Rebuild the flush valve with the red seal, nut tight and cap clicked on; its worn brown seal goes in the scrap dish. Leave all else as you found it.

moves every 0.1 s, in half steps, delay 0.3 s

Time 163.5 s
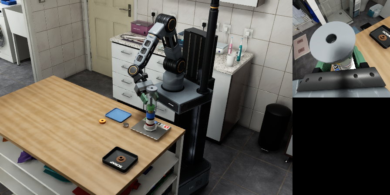C529 R513700598546550427415500447057e531618680

R500512500
R500528500
R500538500
R500538500
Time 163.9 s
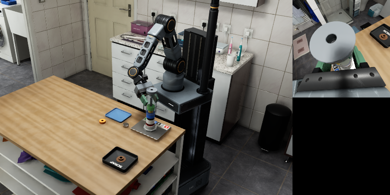C529 R513702597546550427415500447057e531619679

R500538502
R500538502
R498538502
R500538500
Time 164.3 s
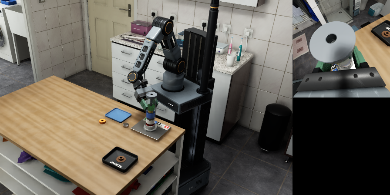C529 R513710597546550427416500447057e527621676

R500532500
R500526500
R500520502
R500516500
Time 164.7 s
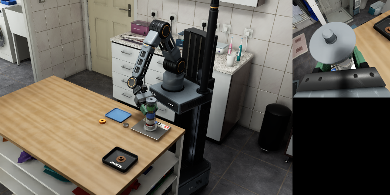C529 R513718597546550427416500447057e523624671

R500510500
hold
hold
R500502500500500500528
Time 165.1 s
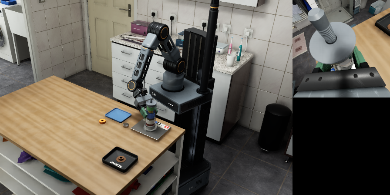C529 R513722597546550427415500447057e521627669

hold
hold
hold
hold
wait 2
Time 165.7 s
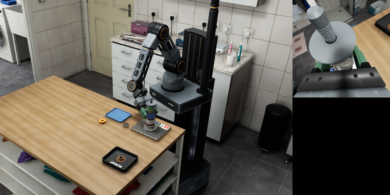C529 R513722597546550427415500447066e521627668

hold
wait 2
R492494511509494506500
R484488522518488513497
R469478531529478521500
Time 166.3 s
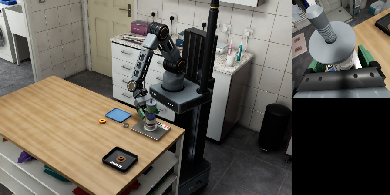C529 R513722597546550427415500447085e521627668

R454474535538470528500
R434468530546464540500
R419462523547462548492
R410460518546462552500
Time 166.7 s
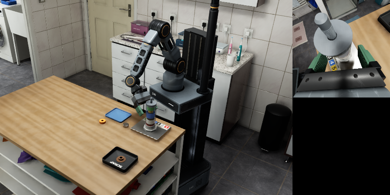C529 R508719602547565441422500437083e523624672

R410462516542462551497
R417466515534464550500
R427472512527466545497
R433490511519464535500
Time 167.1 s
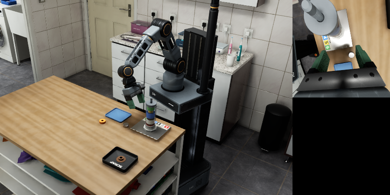C529 R491712607530592477441499419071e525623673

R437510512512460524497
R437534512506454513500
R437550514501448506497
R435564516500442502500
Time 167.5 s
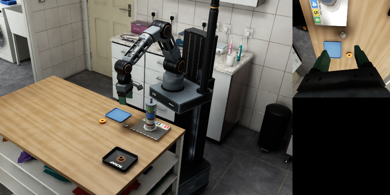C529 R476707609505600498464500407065e524624670

R432568517500440502497
R432572517500438500500
R432572517498438500497
R433568515498440500500
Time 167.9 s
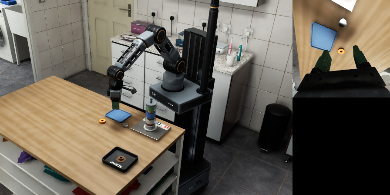C529 R463718612500600500503500400059e517630666

R439562516500444502500
R453548513500456502500
R468534507500472500500
R483516503500486500500
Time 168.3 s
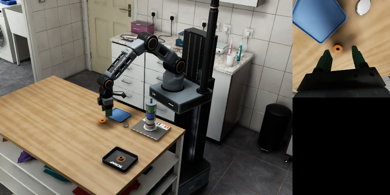C529 R448733616501600500545500411056e506640663

hold
hold
hold
R500518500
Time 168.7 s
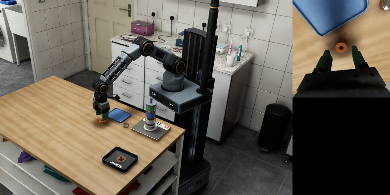C529 R442739617500600500560500420056e500647662

R500536500
R500542500
R500536500500500500460
R502522500500500500460
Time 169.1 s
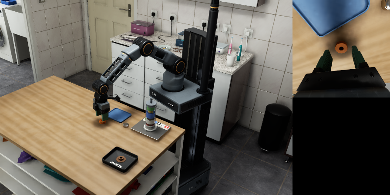C529 R442741617500600500560500420056e500648662

R500510500500500500460
hold
R500500500500500500460
R500500500498500500462
